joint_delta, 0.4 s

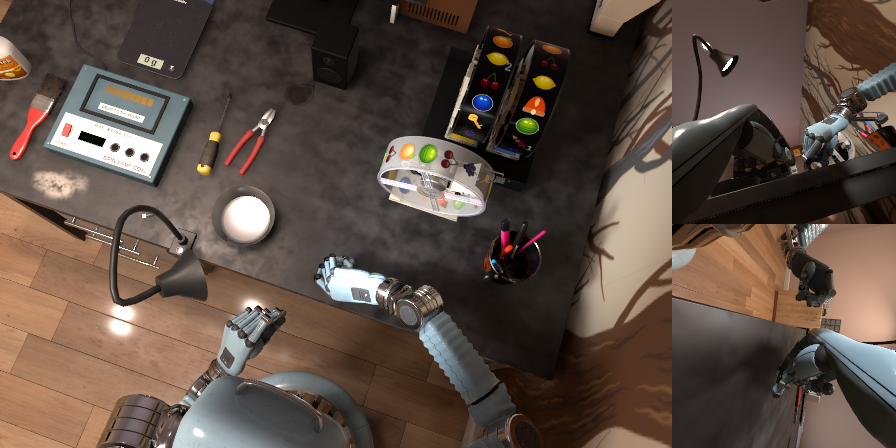R joints 32 46 -46 109 80 -40 -101, 458 15 16, 74 22 -64, -41 90 -16, 8, tips 17 65 127, 16 112 127, 6 69 81, -9 63 72, -21 61 63. L joints -27 17 -22 91 0 64 17, 303 100 23, 80 -50 -32, -37 0 -93, 0, tips 18 -77 127, 17 -103 128, 7 -68 82, -9 -63 72, -21 -60 63. Torso joints 364. Camera 190 -69 1381, 25 9 -96, 33 -95 0

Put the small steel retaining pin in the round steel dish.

R543476483442641407321500t499500500i500503501m500499500r500500500l501500500 L500500500501500499500500t499500499i500501500m500499500r500500500l501500500
